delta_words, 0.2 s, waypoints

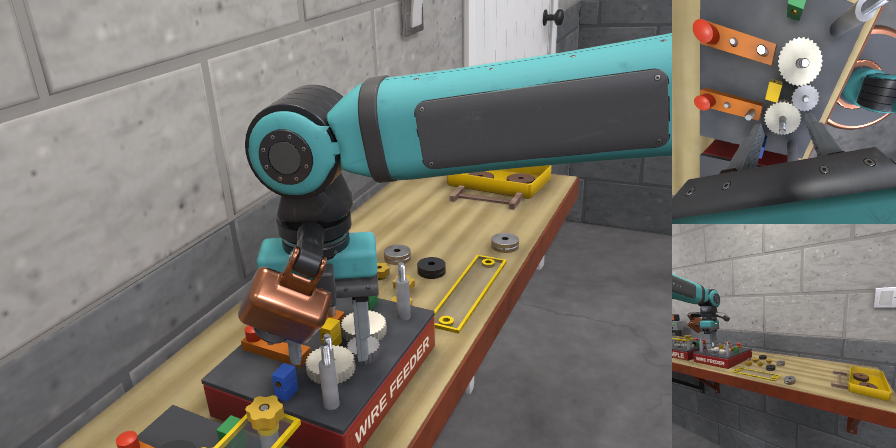R -43 387 532, 0 100 0, 100 0 -3, 58. Camera 1350, -4 42 91, 100 9 0

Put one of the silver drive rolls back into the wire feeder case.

R right 8 up 41 away 28 cw 6
